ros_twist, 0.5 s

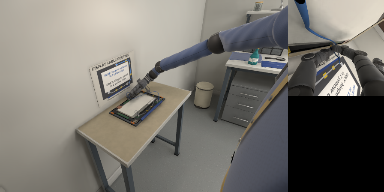R 955 -276 867, 18 88 -44, -74 41 53, 54, tips 0 -17 178, 15 -3 167, -15 122 159. Base. Camera 164 330 1468, 61 -59 -52, -72 -70 -5

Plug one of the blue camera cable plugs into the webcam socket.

twist: {linear: {x: -0.001, y: 0.003, z: 0.000}, angular: {x: 0.00, y: 0.00, z: 0.00}}
gripper: {position: 0.040}
thumb: {thumb_x: 0.000, thumb_y: 0.000, thumb_z: 0.000}
index: {index_x: 0.000, index_y: 0.000, index_z: 0.000}
middle: {middle_x: 0.000, middle_y: 0.000, middle_z: 0.000}
cmd_vel: {linear: {x: 0.000, y: 0.000}, angular: {z: 0.000}}
